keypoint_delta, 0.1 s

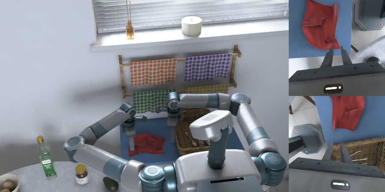R 105 1253 1331, 0 100 -1, 22 1 97, 29. L -134 1289 1312, 0 100 0, 17 0 -98, 31. Base. Camera 1364, -3 58 81, 100 5 0

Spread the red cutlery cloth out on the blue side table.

R465513498506500500490500503 L495507498495501500501500500 B500500500
